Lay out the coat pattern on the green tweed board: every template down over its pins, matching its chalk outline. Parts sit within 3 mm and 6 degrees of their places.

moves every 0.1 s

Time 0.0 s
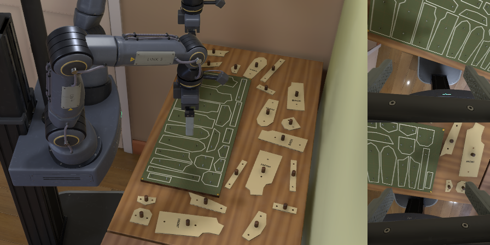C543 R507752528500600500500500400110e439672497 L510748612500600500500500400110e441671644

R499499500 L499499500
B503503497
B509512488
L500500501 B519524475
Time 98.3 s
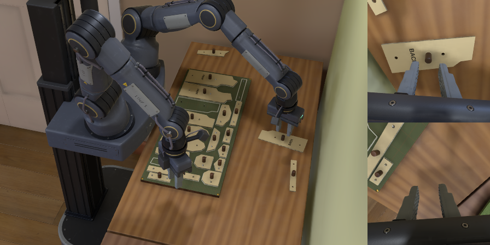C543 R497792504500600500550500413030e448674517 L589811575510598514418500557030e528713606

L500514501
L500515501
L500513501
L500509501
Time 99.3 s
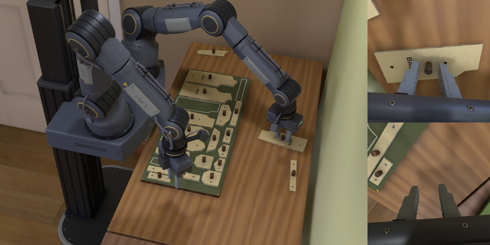C543 R497792504500600500550500413030e448674517 L589818575510598514418500557030e529717605

hold
hold
hold
hold
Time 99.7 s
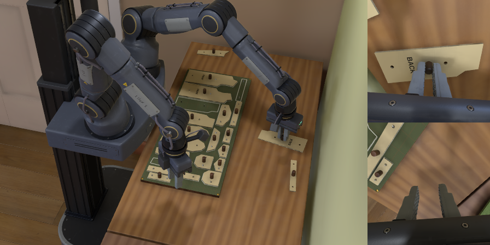C543 R497792504500600500550500413030e448674517 L589818575510598514418500557011e529717605

R500499501 L500496501
R502499501 L500491501
R506499503500501500500 L498482501500498500500
R512500506500502499500 L495474503500495500500
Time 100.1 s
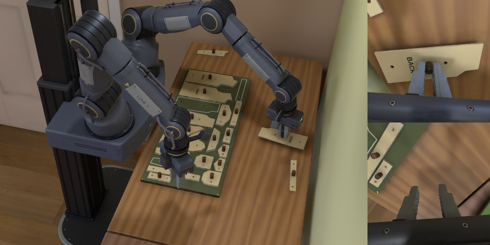C543 R499792504500600500549500413030e449674517 L589813575510598514417500556011e529715605

R520501508501503499500 L491472506500489500500
R527502510501504499500 L485477509500482500500
R533502512501505499500 L479484513500473500500
R535502513500505498500 L474492517500467500500
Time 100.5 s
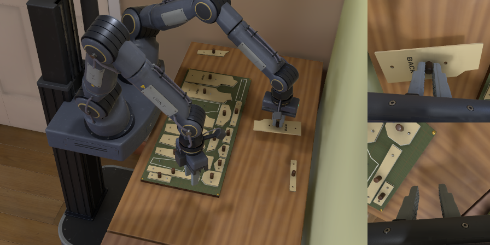C543 R511793508501600501544501410030e456676516 L582805579505598517404500528011e524706607

R536502513500504498500 L470497518500463500500
R536502512501504498500 L469499518500462500500e486487497
R536502512501505498500 L468500518500460501500e485487498
R535502512500505498500 L469500518500461501500
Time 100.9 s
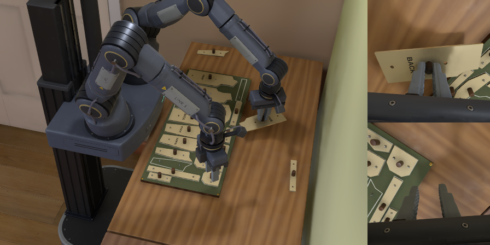C543 R526795513504600502538500407030e467680515 L569805586496599517404500474011e518700606

R536502513500505498500 L469499519500460500500
R536502513501505498500 L470499519500461500500
R536502513501505498500 L469499518500460500500
R537502513500505498500 L469499518500461501500
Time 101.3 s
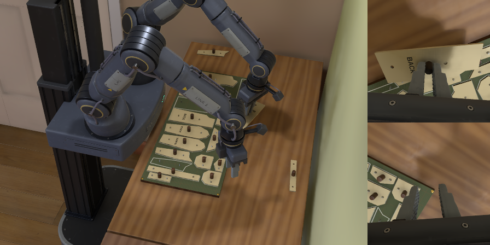C543 R542796518506600502531500405030e478684517 L557805594488599512433500426011e512693608

R537502512500505498500 L469499518500461501500e486487503
R537502512500505498500 L469499519500460500500
R536502512500505498500 L469500518500460500500
R536502513500505498500 L469499518500460500500
